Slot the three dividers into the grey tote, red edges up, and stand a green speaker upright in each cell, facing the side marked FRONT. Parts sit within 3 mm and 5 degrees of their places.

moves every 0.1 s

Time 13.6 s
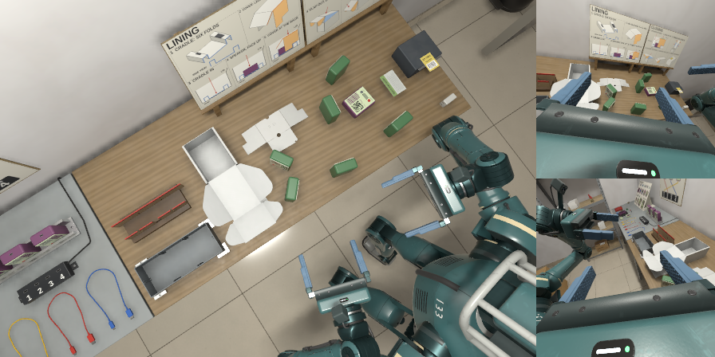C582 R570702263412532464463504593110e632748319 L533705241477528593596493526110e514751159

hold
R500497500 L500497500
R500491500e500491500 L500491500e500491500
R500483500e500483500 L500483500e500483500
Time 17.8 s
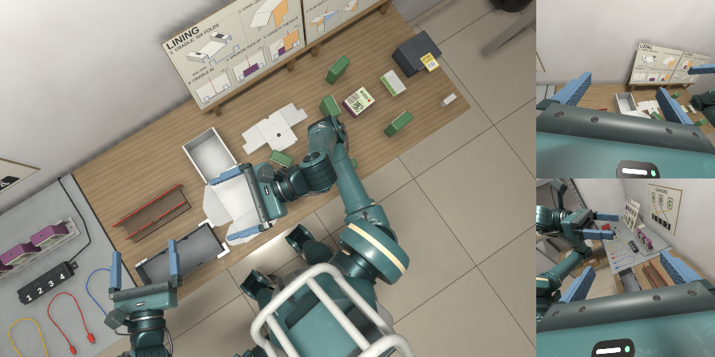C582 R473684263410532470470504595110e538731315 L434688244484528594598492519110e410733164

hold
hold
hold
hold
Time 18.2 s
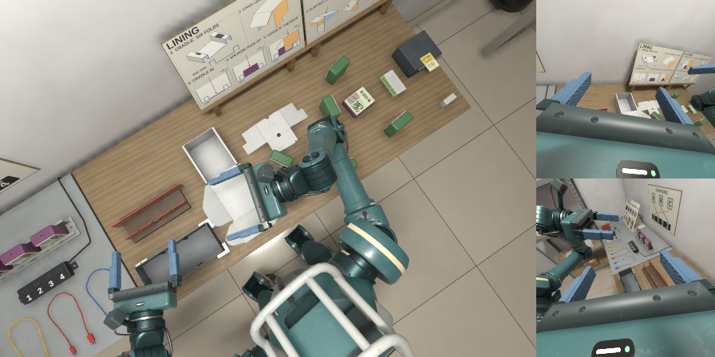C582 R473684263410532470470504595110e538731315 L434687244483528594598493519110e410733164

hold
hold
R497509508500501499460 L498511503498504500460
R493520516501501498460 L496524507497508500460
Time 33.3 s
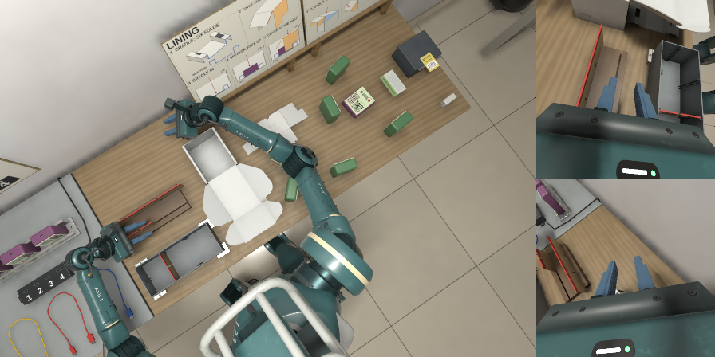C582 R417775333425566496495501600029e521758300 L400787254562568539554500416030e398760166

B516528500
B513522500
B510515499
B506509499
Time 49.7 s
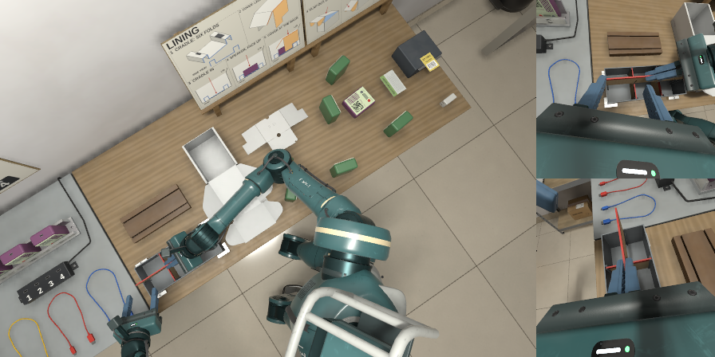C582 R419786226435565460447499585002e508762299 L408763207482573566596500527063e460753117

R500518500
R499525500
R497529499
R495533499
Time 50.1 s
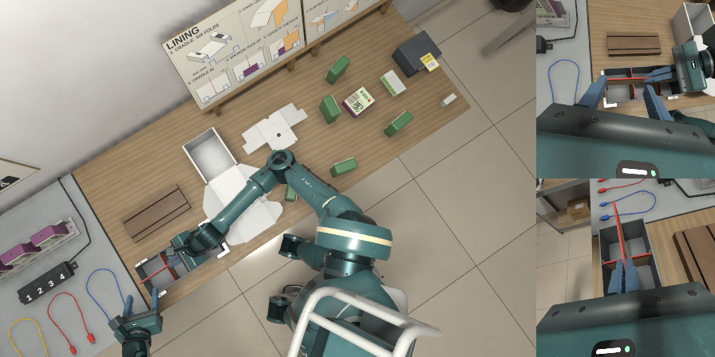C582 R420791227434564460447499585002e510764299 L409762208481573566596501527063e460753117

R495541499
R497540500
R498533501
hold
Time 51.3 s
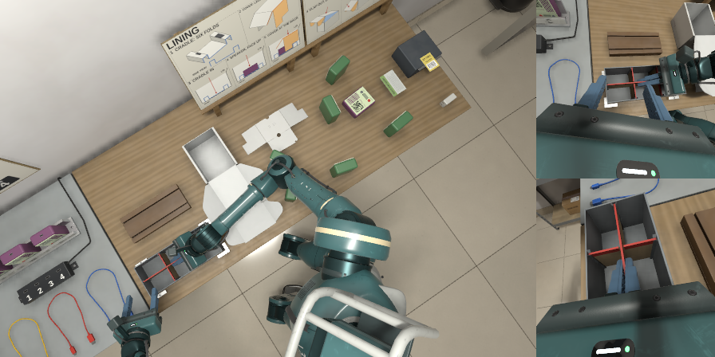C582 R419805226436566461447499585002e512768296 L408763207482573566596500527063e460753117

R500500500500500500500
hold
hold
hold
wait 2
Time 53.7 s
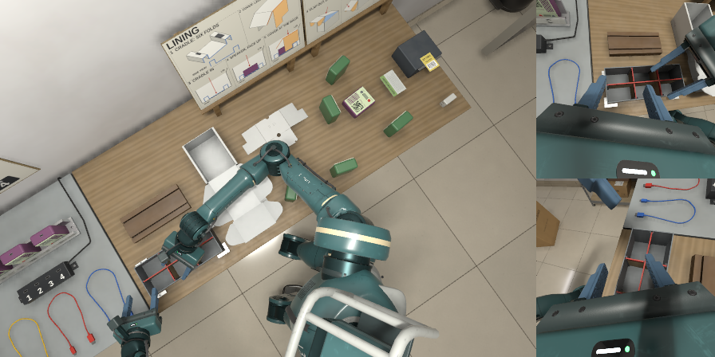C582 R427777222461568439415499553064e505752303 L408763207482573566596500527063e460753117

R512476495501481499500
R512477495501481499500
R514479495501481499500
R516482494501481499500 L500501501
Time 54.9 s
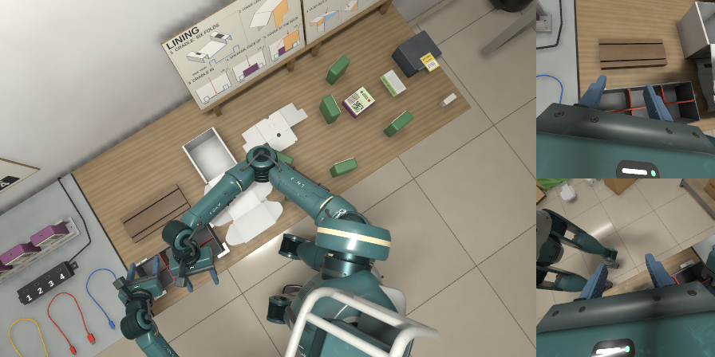C582 R453762213519573434404499472064e495745297 L403779231482573566596500526063e458757137

R511500497501492499500 L495519527500500500500
L497512518
L498506509
hold
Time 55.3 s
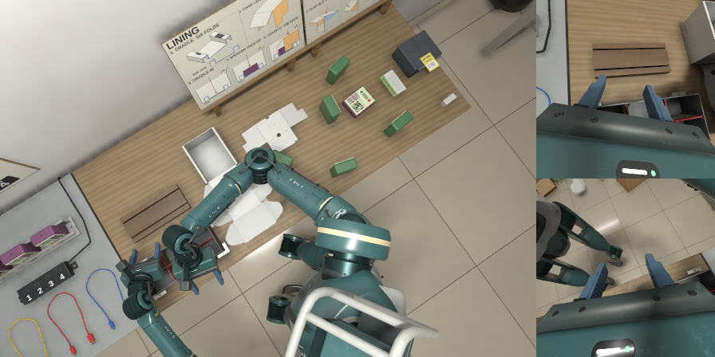C582 R456762212524573436406500465064e494745296 L402785239482573566596500526063e458757146

L500500500
hold
hold
B500498495
B500494487
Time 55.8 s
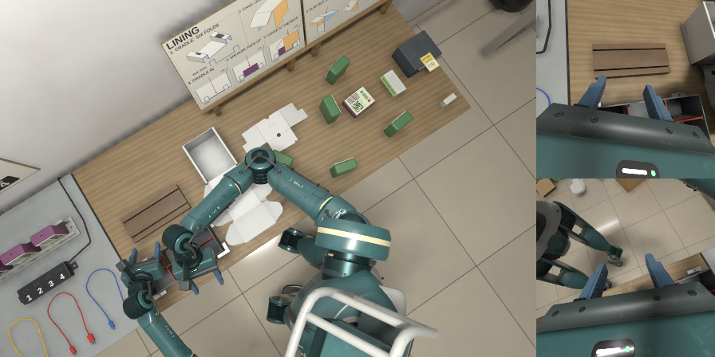C582 R456762212524573436406500466064e495745297 L402785240482573566597500526063e458757146

B500489477
B500485469
B500481460
B500477452
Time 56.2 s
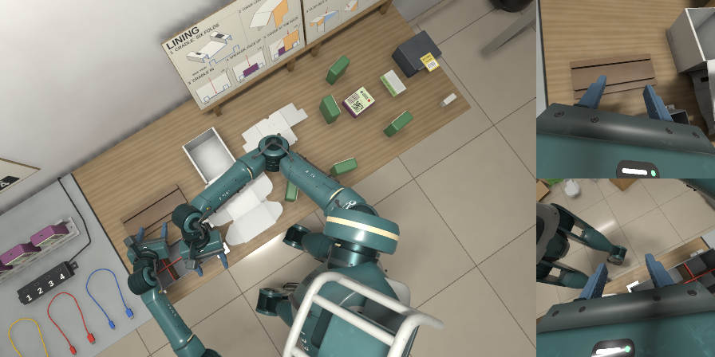C582 R460762227518573434403500474064e506745307 L408785259488573567598500517063e456757160

B500474445
B500471438
B500468432
B499466428
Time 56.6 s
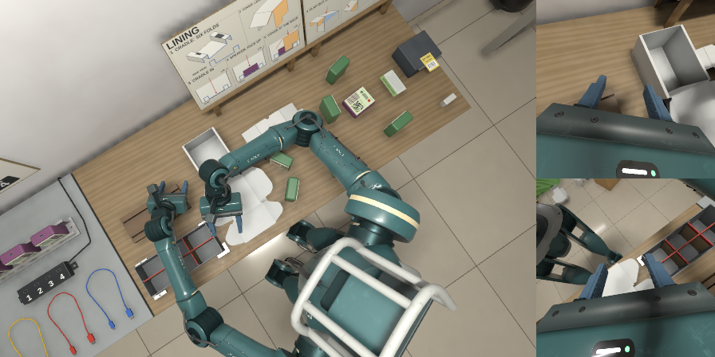C582 R471762255505573432400500492064e531745326 L426785296501573568600500499063e455757190

B499464425
B499462420
B499462419
B498462419
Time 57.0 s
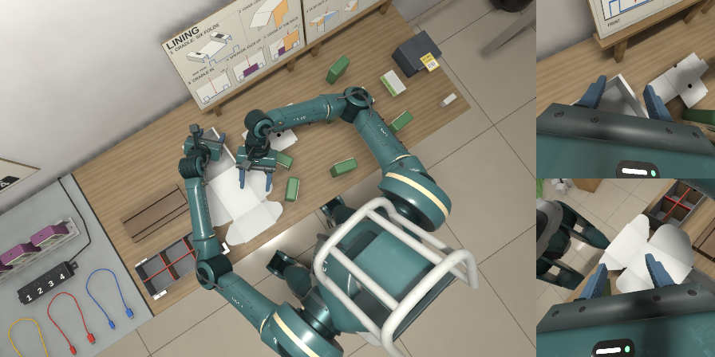C582 R489762283492573432401500513064e567745342 L454785332515573567598500479063e462757228

R500500499 B498462419
B499463421
B499464424
B499466427
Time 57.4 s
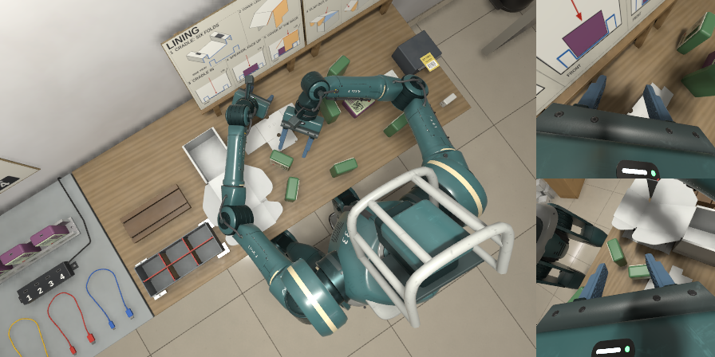C582 R518762311476573436407500536064e607745349 L495785367530573561590500456063e478757263

B500469433
B500471439
B500474445
B500478453
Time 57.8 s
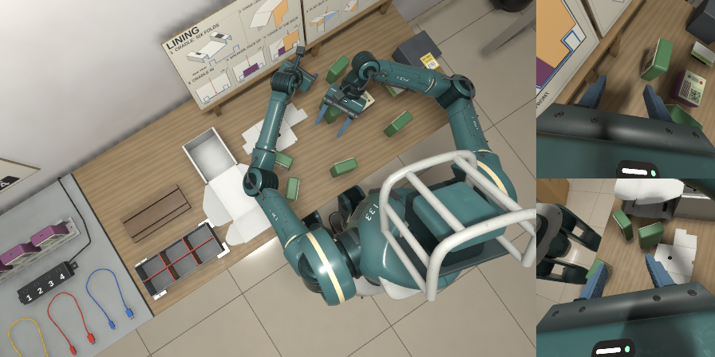C582 R548762329462573443417500555064e639745348 L538785389542573553578500438063e496757288

B500481460
B500485468
B500490478
B500494488
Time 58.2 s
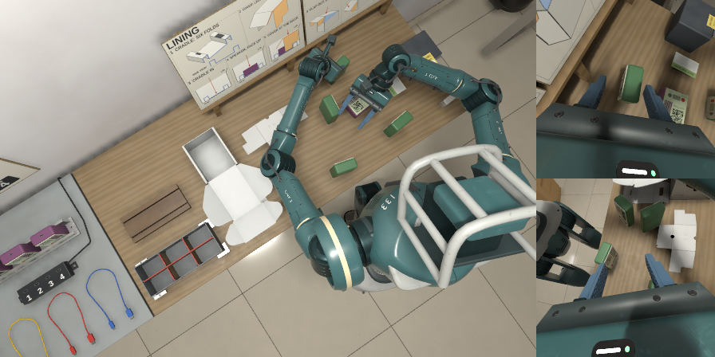C582 R562762335457573447422500563064e655745345 L558785395547573549572500431063e507757299

hold
hold
hold
hold
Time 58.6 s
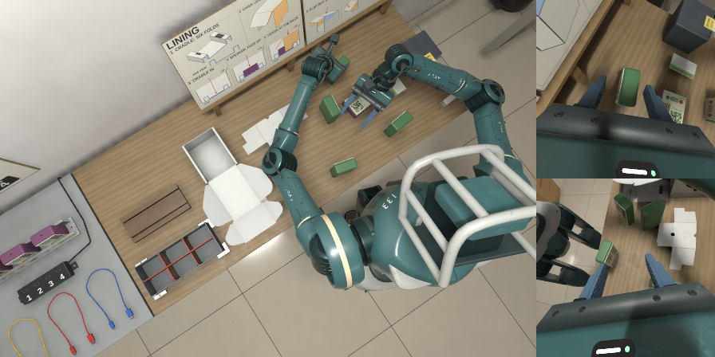C582 R564762335457573447423500564064e656745345 L560785396548573549571500430063e508757300

hold
L507509498
L512519497501501500500
L511523499
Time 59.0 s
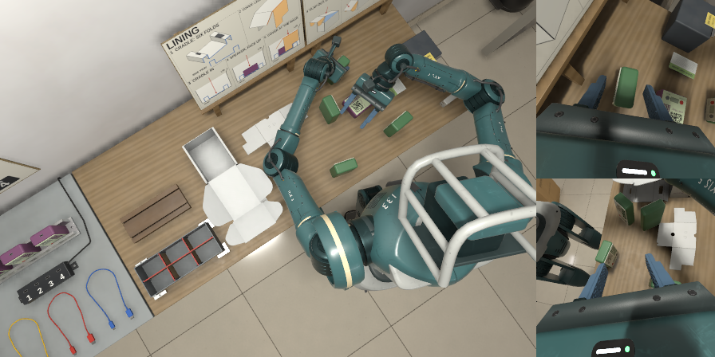C582 R564762335457573447423500564064e656745345 L563789395548573549571500430063e509758299

L505520501
L502511501
L501504500
hold
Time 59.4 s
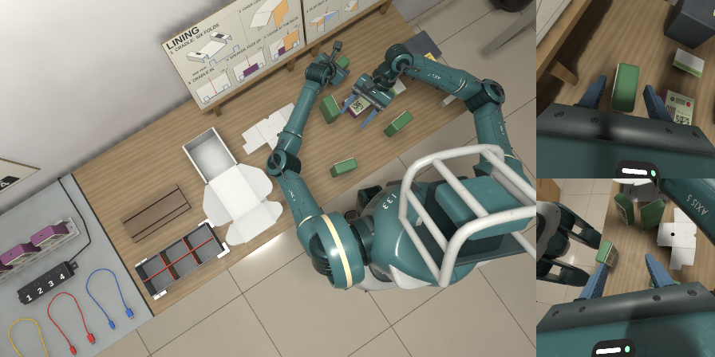C582 R564762335457573447423500564064e656745345 L565794395548573549571500429063e511760299

hold
L500500500500500500460
L500500500500500500460
L500499500500500500460
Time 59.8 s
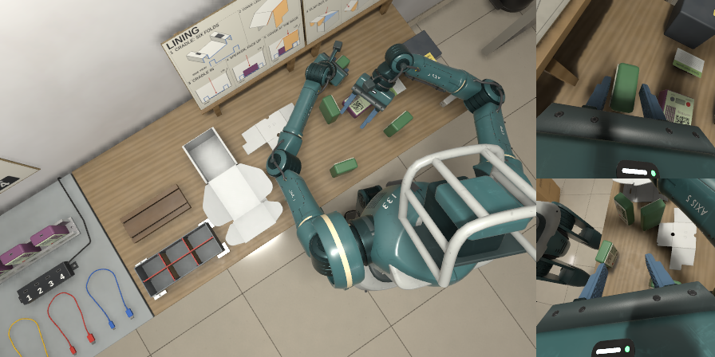C582 R564762335457573447423500564064e656745345 L565795395548573549571500429045e511760299

L500499500500500500460
L500500500500500500460
hold
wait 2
L500493500
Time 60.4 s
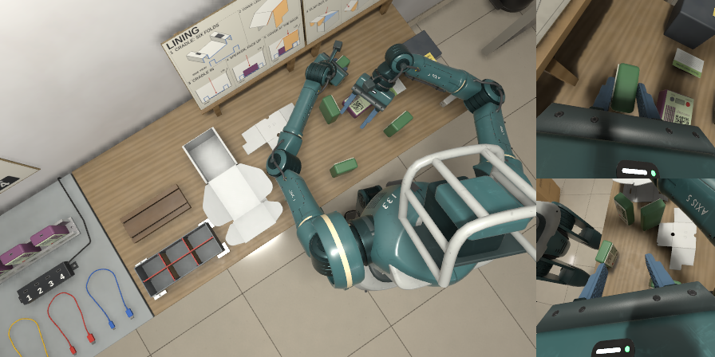C582 R564762335457573447423500564064e656745345 L565794395548573549571500429037e511760299

L500484500
L500472501
L497466499501499500500
L483466494501493500500
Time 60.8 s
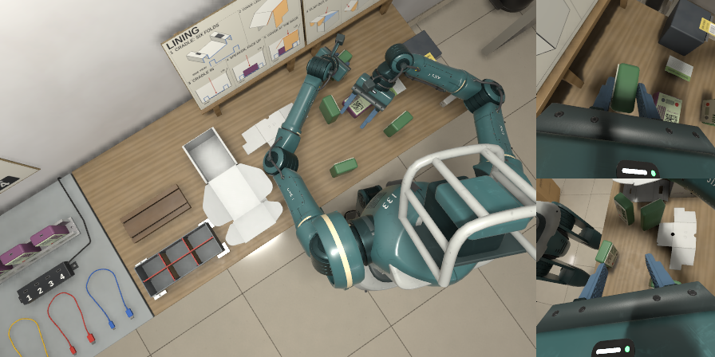C582 R564762335457573447423500564064e656745345 L564784395548573549571501430037e509757300

L467472489500487500500
L456476485500483499500
L453478483500481500500e469503478
L450479482500480500500
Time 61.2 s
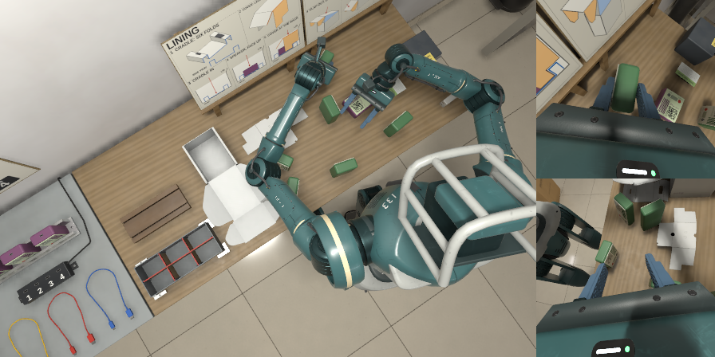C582 R564762335457573447423500564064e656745345 L545773388533573560587501451037e496756293

R499501499 L451479481500481500500
R490506496 L450479481500480500500
R480513491 L450479481500480500500
R470520487 L450480481500481500500
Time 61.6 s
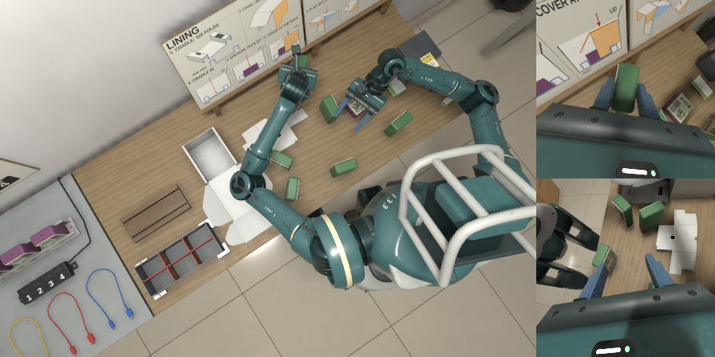C582 R558766333457573447423500563064e653746344 L524764380514573567598501479037e484755284

R463525484 L452481482500481500500
R460526482 L460486485500484500500
R459526482 L471492489500489500500
R459526483 L484496494500494500500
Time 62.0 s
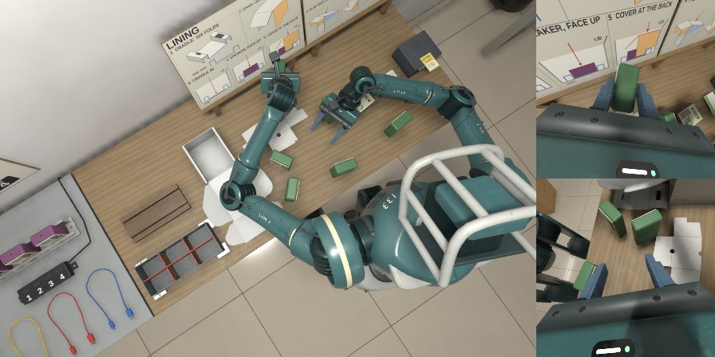C582 R541778325457573447423501563064e639751343 L509759374501573569600500499037e478752277

R462524484
R470520487500501501500 L500499500
R480513491 L500499500500500500500
R490506496
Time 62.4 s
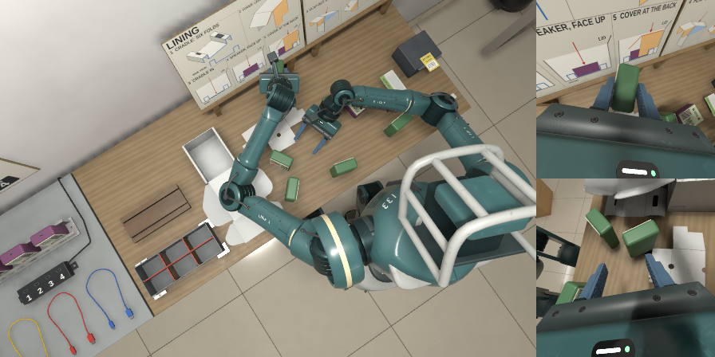C582 R530785320457573447423500564064e628754339 L508759374500573569600500499037e477752276

R497502499
hold
hold
B500500501
B500498508
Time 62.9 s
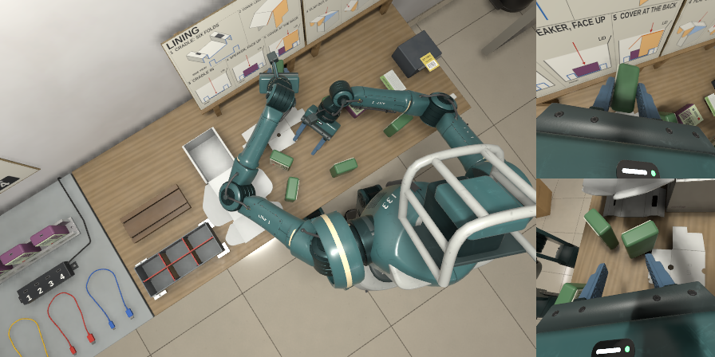C582 R529785320456573447423500564064e627754339 L508759374500573569600500499037e477752276

B500493520
B500488535
B500484549
B501481559
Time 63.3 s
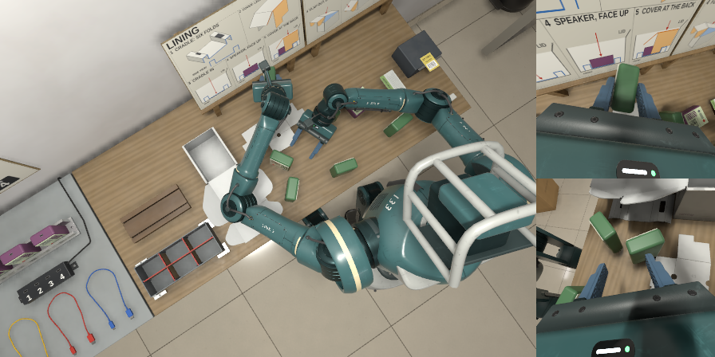C582 R526785315462573443417500556064e622754343 L500759366494573568600500509037e479752266

B501478567
B501476571
L501499500 B501476574
B501477571
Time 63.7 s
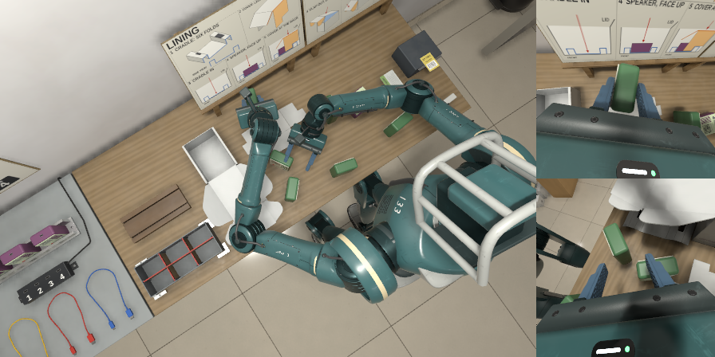C582 R522785303474573437407500538064e609754350 L486758348480573566596500529037e486752246

B501478567
B501480559
B501485547
B500489534
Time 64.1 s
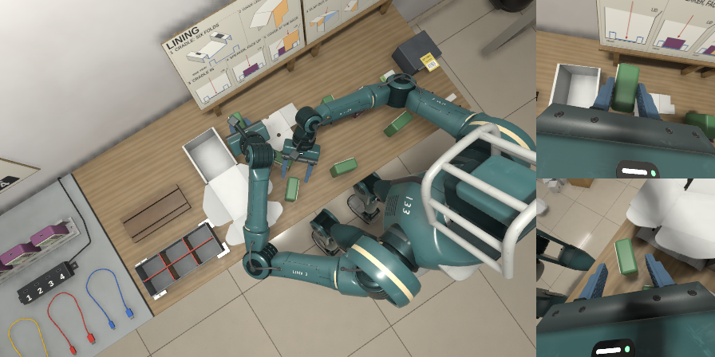C582 R520785292486573433402500521064e598754355 L477758330468573561589500546037e495752230

B500494521
hold
hold
hold
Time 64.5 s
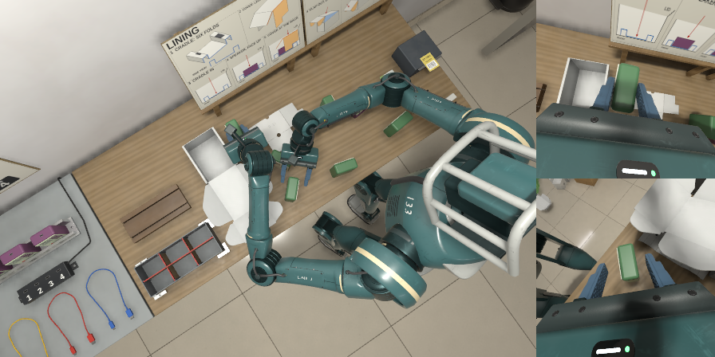C582 R520785290488573433401500517064e595754355 L475759326466573560587500549037e497752226

hold
R499506495
R498514490501501500500
R498519489
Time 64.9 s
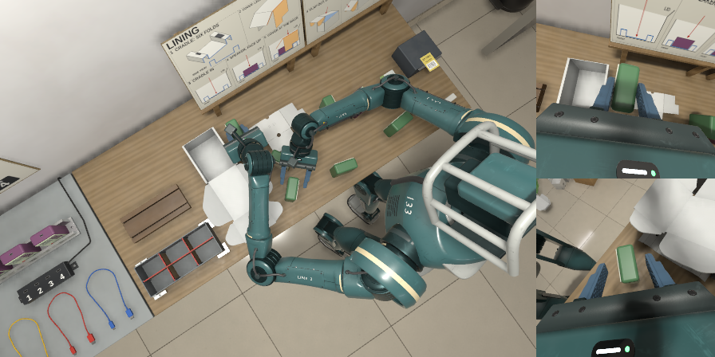C582 R520787289488573433402500517064e595755354 L475758326466573560587500549037e497752226

R499521492
R499519495
R500515497
hold
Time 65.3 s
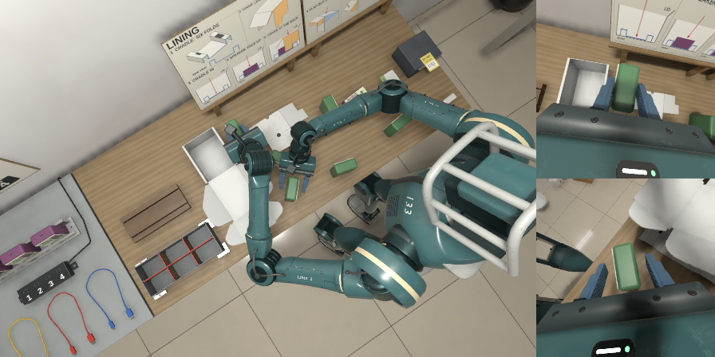C582 R519796285488573433402500518064e595759351 L475758326466573560587500549037e497752226

R500502500
R500500500
hold
R500500500500500500460
R500500500500500500460
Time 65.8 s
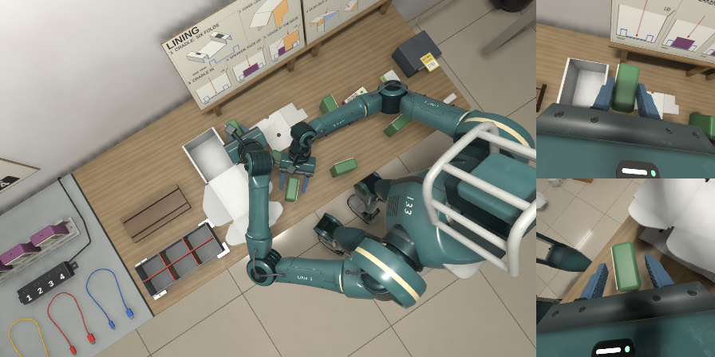C582 R519797285488574433402500518058e595759351 L475758326466573560587500549037e497752226

R500500500500500500460
R500500500500500500460
R500500500500500500460
R500500500500500500463
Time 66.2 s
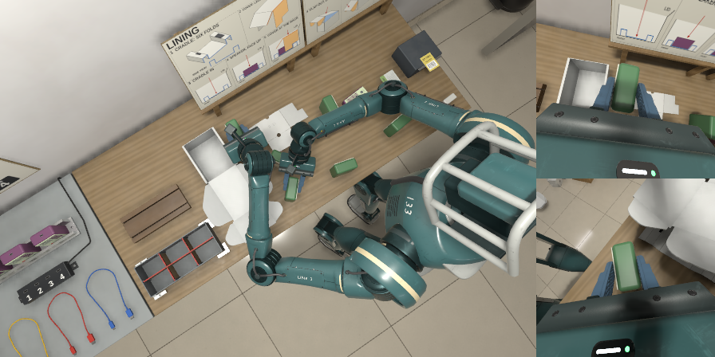C582 R519797285488574433402500518037e595759351 L475758326466573560587500549037e497752226

hold
hold
R500492500 L492499489500495500500
R501484500 L483499478500490500500
R500473499 L475499467500485500500
